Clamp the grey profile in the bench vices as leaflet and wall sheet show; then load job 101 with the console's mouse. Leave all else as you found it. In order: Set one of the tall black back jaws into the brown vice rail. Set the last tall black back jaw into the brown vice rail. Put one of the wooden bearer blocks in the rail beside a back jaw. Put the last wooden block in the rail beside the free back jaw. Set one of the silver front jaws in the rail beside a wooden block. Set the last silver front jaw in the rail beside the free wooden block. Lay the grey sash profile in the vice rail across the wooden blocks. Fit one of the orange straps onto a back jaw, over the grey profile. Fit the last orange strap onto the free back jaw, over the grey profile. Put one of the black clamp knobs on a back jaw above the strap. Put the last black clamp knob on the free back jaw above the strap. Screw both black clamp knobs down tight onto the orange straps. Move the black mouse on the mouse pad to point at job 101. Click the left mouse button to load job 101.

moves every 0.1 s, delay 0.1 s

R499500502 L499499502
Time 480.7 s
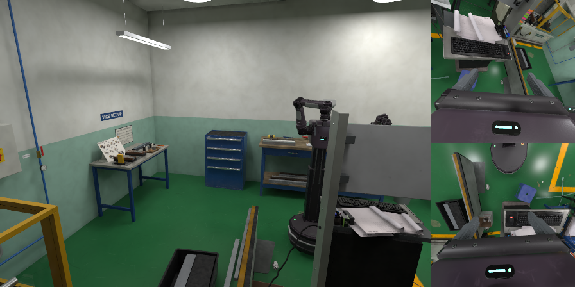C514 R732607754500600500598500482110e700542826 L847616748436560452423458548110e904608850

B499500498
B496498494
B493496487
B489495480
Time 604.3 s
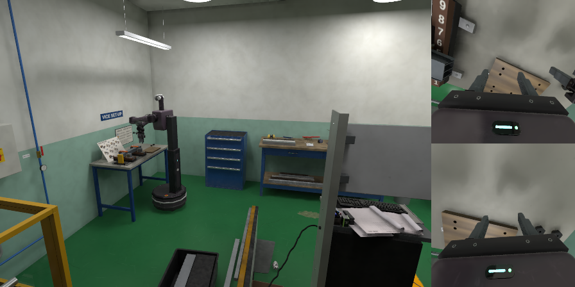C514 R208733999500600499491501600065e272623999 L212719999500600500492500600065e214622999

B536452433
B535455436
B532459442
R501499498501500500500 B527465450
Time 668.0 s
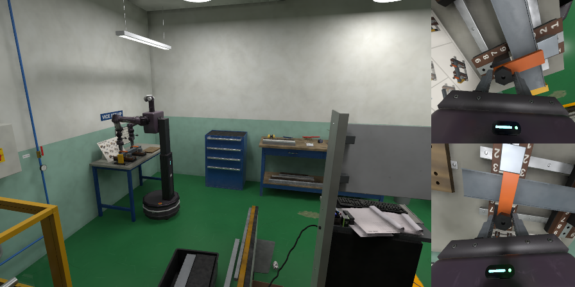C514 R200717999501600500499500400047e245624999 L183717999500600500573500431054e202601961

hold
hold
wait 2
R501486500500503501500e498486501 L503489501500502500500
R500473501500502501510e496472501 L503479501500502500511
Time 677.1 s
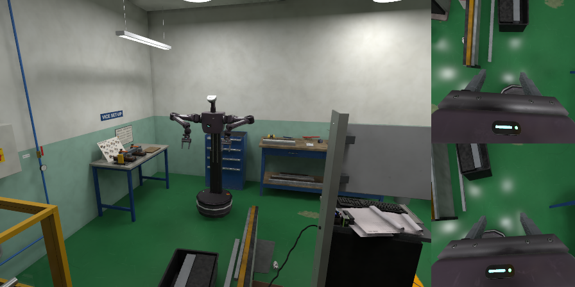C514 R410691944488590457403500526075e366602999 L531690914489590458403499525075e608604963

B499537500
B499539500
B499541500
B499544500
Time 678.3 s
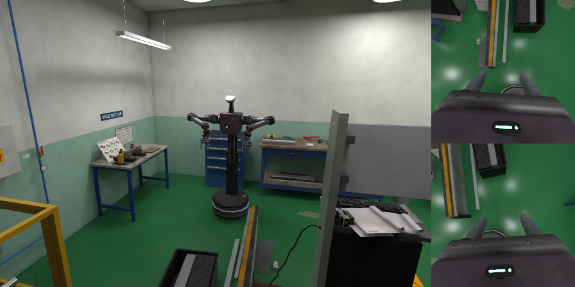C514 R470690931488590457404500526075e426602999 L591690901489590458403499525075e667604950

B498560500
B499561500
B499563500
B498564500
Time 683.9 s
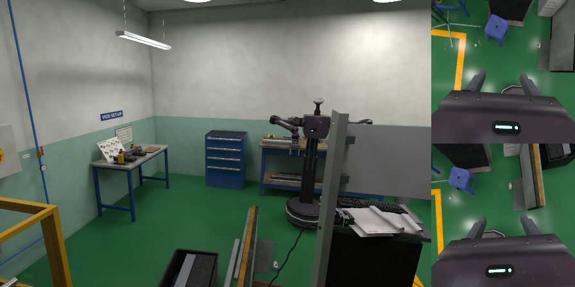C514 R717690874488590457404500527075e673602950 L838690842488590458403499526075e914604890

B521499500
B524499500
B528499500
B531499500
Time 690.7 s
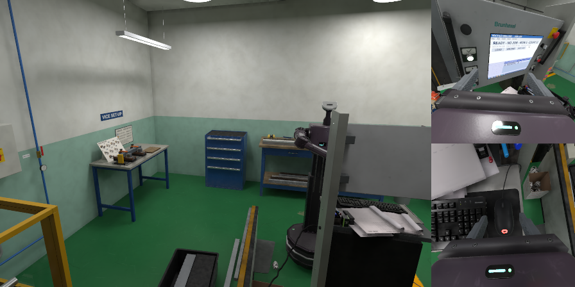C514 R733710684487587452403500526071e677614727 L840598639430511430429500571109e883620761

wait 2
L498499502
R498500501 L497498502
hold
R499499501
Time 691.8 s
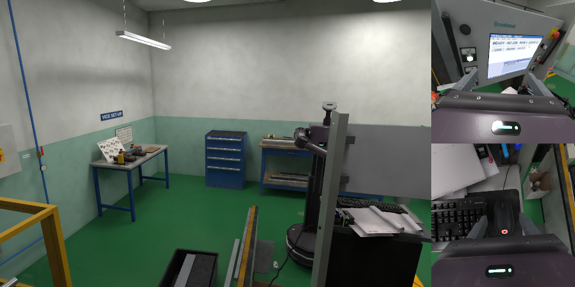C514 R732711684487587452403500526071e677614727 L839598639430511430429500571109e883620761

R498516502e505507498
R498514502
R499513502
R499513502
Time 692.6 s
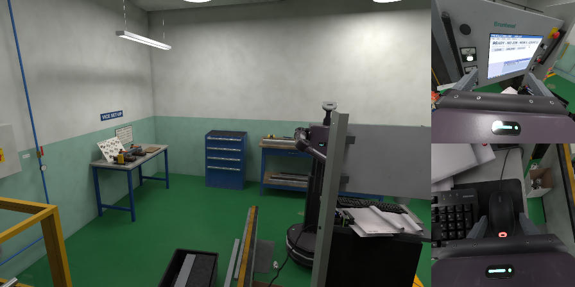C514 R732724685486587452404499527071e679621727 L839598639430511430429500571109e883620761

hold
R499499502500500500460
R499499501500500500460
R499499501500500499460
hold
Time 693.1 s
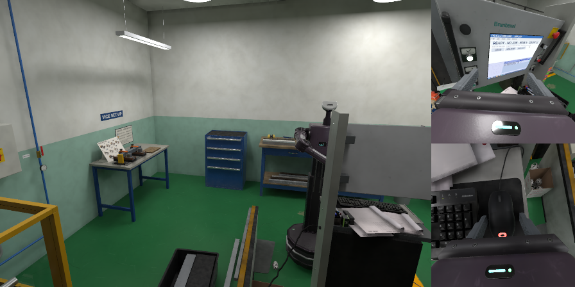C514 R732725685486587452404500527071e679621727 L839598640430511430429500571109e883620761

R499499501499500500460
R499499501499500500460
R500499502500500500490
R500499502500500500490
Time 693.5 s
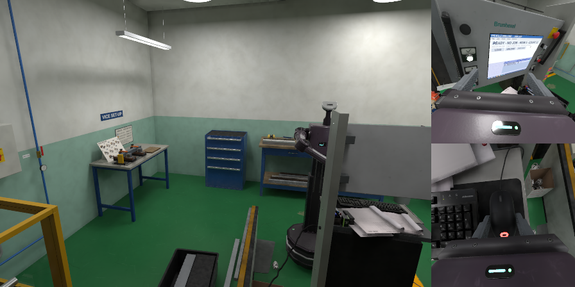C514 R732724685487586451404500527056e679621727 L839598639430511430429500571109e883620761

R500499501500500500490
hold
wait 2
R499499502
hold
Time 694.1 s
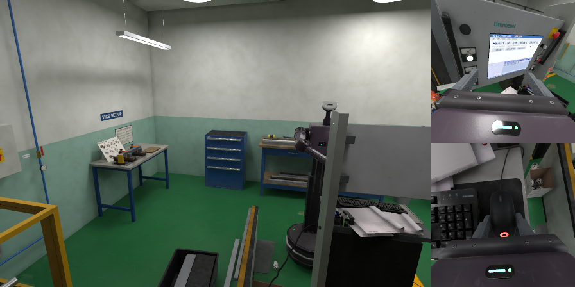C514 R732724685487587452404500527056e679621727 L839598639430511430429500571109e883620761

hold
R497494502
R495490502
R488493504
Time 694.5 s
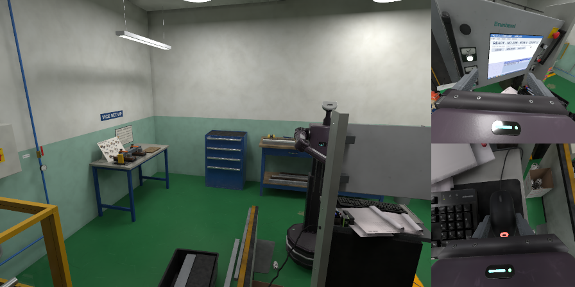C514 R731723685487586452404500527056e678621727 L839598639430511430429500571109e883620761

R481497507
R478499507
R479500506
R486503505
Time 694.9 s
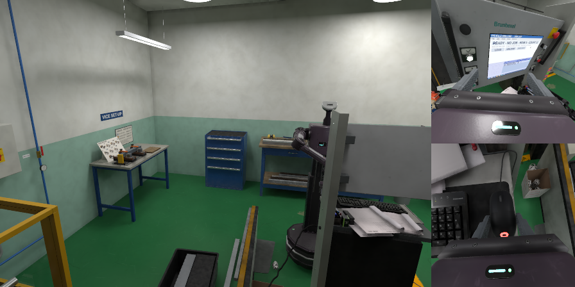C514 R722722688487587452404500527056e670618730 L839598640430511430429500571109e883620761

R493505503
R498505502
R501503501
R507501500
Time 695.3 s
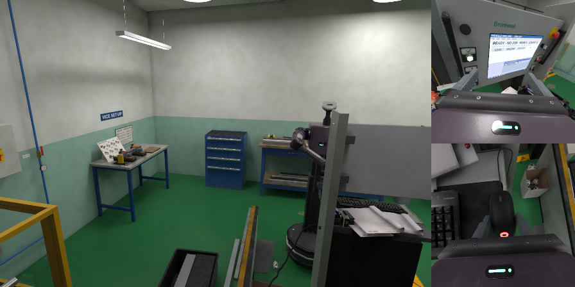C514 R721724688487587452404500527056e669619731 L839598639430511430429500571109e883620761

R514500498e516503494
R518499497e520503493
R519499497
R516499497
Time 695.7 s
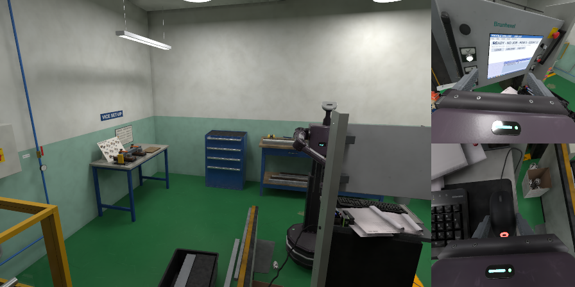C514 R727724686486587452404500527056e674620729 L839598640430511430429500571109e883620761

R512499498
R507499500
R503499501
R502499501
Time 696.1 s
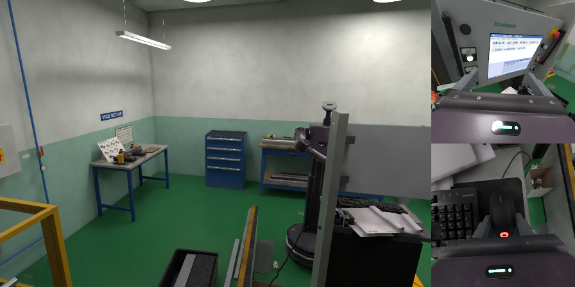C514 R732724685486587452404500527056e679622727 L839598639430511430429500571109e883620761

hold
R501499501
hold
R499499501
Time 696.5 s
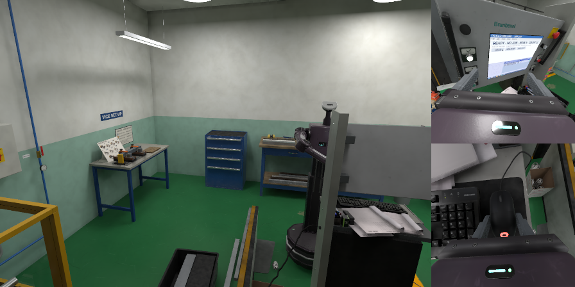C514 R733724685487587452404500527056e680622727 L839598639430511430429500571109e883620761

hold
R499499501500500500510
hold
hold
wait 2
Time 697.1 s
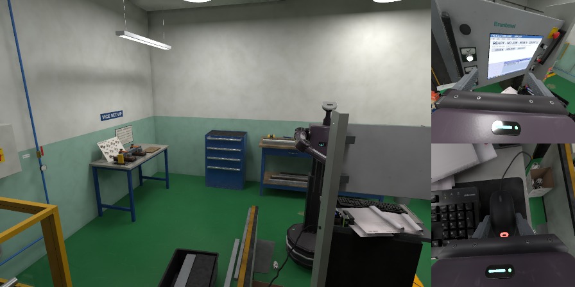C514 R733724685487587452404500527059e680622727 L839598639430511430429500571109e883620761

hold
R499498501
R499488501
R498478501
R495477498
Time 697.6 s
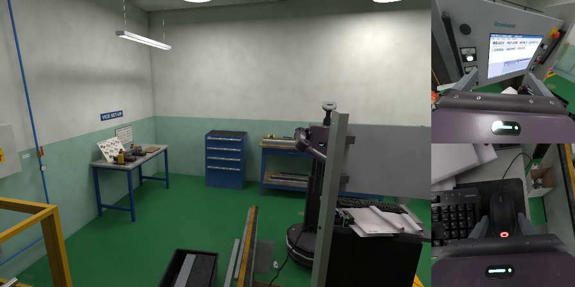C514 R733722685487587452404500527066e679621727 L839598639430511430429500571109e883620761

R492481493
R486489486
R483497482
R485503486
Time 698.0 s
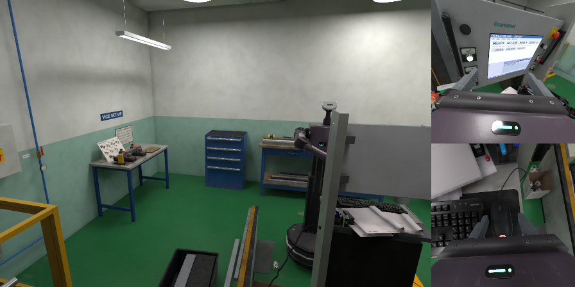C514 R730714681487587452404500527066e675616728 L839598640430511430429500571109e883620761

R490505492
R495503497
hold
hold
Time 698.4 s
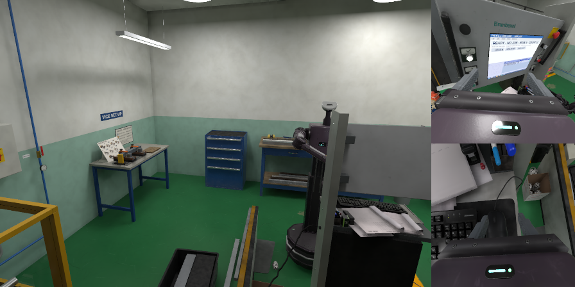C514 R725716676487587452404500527066e673616729 L839598639430511430429500571109e883620761

hold
R499500501
R499502501
R499504501
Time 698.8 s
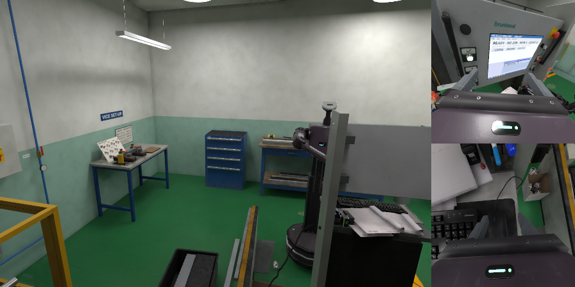C514 R725716676487587452404500527066e673616729 L839598640430511430429500571109e883620761

R499505501
R500504502
R500504502
R499505501
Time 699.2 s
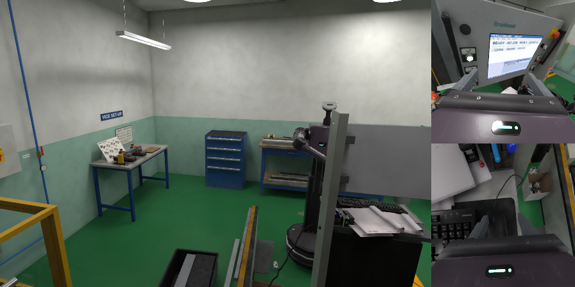C514 R725718676486587452404500527066e673617729 L839598639430511430429500571109e883620761

R499506502e505500498
R499499501500500500500e502500499
R498498503e499502500
hold
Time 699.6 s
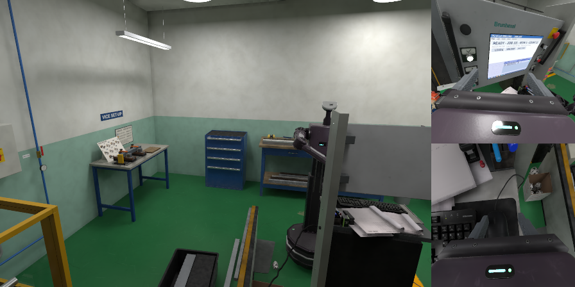C514 R725719676487586451404501527066e674617729 L839598639430511430429500571109e883620761

hold
hold
hold
R499498502
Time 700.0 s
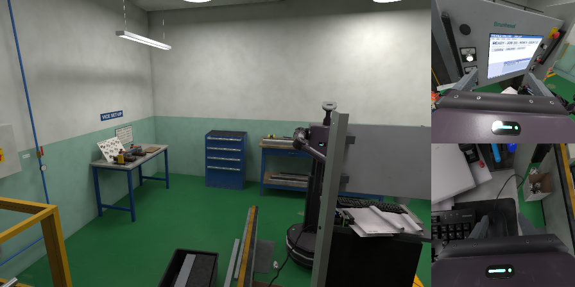C514 R725719676487586451404501527066e673618729 L839598639430511430429500571109e883620761

R498487503
R497474505500500500524
R493467513
R489468523
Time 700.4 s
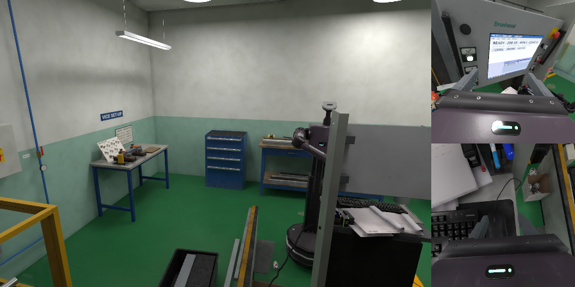C514 R724712678487586451404501527066e671615729 L839598639430511430429500571109e883620761

R484471531
R482474536
R481475537e482479512
R482477535e488472511
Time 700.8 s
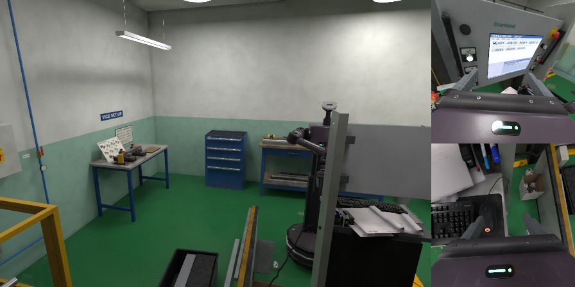C514 R718699691487586451404501527090e662607734 L839597640430511430429500571109e883620761

R485481530501500501500e491474510
R488486522e495479508
R493493512e499488504
Re500496501
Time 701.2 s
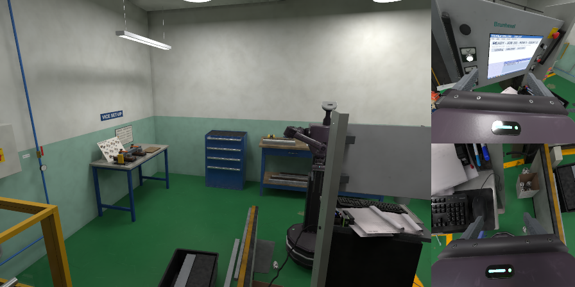C514 R712691703487586451404500527090e657596739 L839598640430511430429500571109e883620761

hold
hold
hold
hold
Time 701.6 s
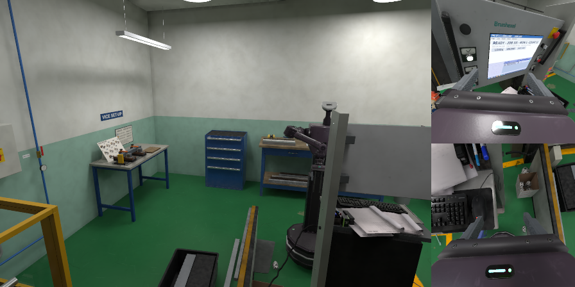C514 R712691703486587452404500527090e657595739 L839598639430511430429500571109e883620761

hold
hold
hold
hold
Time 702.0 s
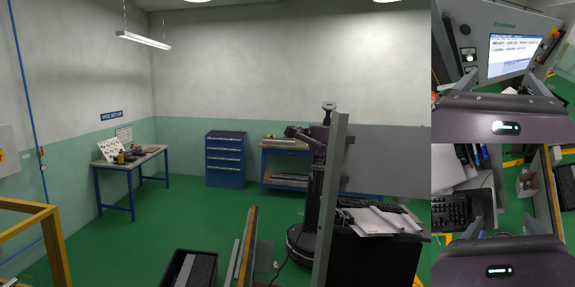C514 R712691703486587452404500527090e657595739 L839598640430511430429500571109e883620761

hold
hold
hold
hold
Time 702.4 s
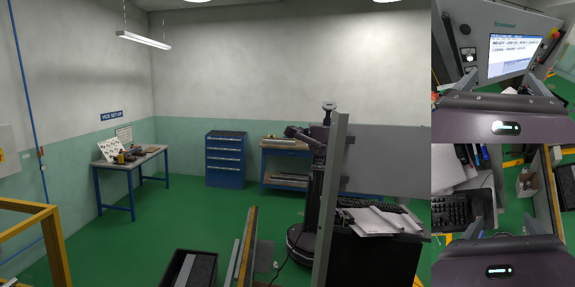C514 R712691703486587452404500527090e657595739 L839598639430511430429500571109e883620761

hold
hold
hold
hold
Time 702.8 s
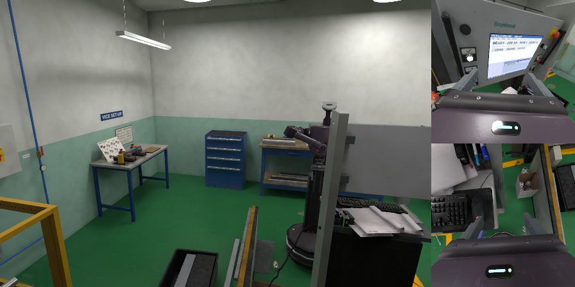C514 R712691703486587452404500527090e657595739 L839598639430511430429500571109e883620761

done
